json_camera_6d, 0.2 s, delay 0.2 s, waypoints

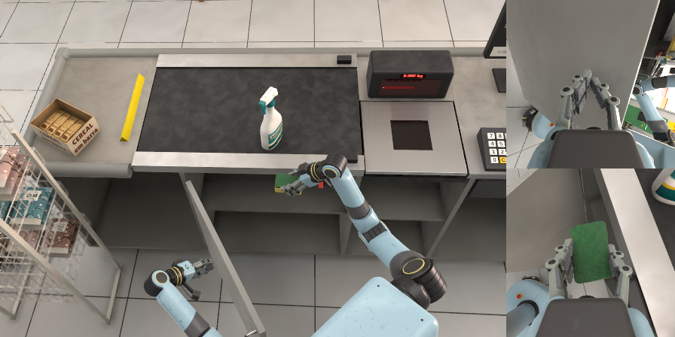R 125 52 1712, -58 26 77, 31 -81 50, 54. L -154 335 1711, 66 -13 74, 46 -70 -54, 0. Camera 2305, -7 -55 -83
{"right": {"position": [0.125, 0.052, 1.712], "rotation": [-0.757, -0.529, -0.384, 0.308, -0.807, 0.504], "gripper": 0.054}, "left": {"position": [-0.154, 0.335, 1.711], "rotation": [-0.589, -0.699, 0.406, 0.460, -0.702, -0.543], "gripper": 0.000}}

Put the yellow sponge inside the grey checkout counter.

{"right": {"position": [0.133, 0.092, 1.742], "rotation": [-0.711, -0.626, -0.319, 0.454, -0.756, 0.472], "gripper": 0.053}, "left": {"position": [-0.154, 0.335, 1.711], "rotation": [-0.590, -0.700, 0.401, 0.458, -0.700, -0.548], "gripper": 0.000}}
